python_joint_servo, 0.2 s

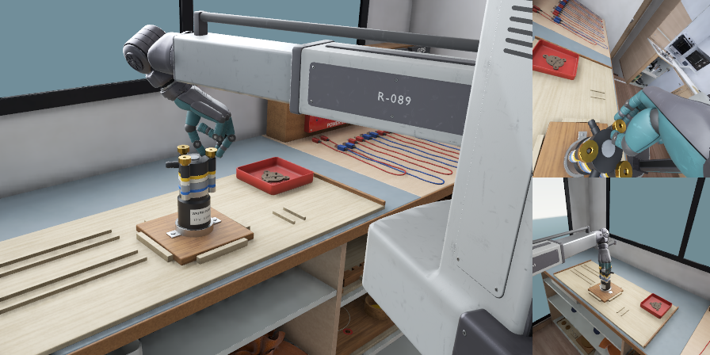R joints -35 89 222 -28 -115 129, 621 289 201, 1 -1 -100, -18 -98 1, 17, tips 15 32 121, 23 63 122, 6 65 123, -8 29 64, -17 31 56. Torso joints 710. Base. Camera -399 533 572, 87 -31 -38, -32 -95 3
arm.servo_j([-0.609, 1.558, 0.222, -0.493, -2.001, 2.258])
arm.gripper.move(0.017)
arm.move_thumb(0.015, 0.032, 0.121)
arm.move_index(0.023, 0.063, 0.122)
arm.move_middle(0.006, 0.065, 0.123)
arm.move_ring(-0.008, 0.029, 0.064)
arm.move_little(-0.017, 0.031, 0.056)
torso.move(0.710)
base.move(0.000, 0.000, 0.000)

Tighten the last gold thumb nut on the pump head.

arm.servo_j([-0.609, 1.560, 0.222, -0.496, -2.002, 2.252])
arm.gripper.move(0.002)
arm.move_thumb(0.016, 0.039, 0.120)
arm.move_index(0.023, 0.061, 0.122)
arm.move_middle(0.006, 0.058, 0.120)
arm.move_ring(-0.008, 0.029, 0.063)
arm.move_little(-0.017, 0.031, 0.057)
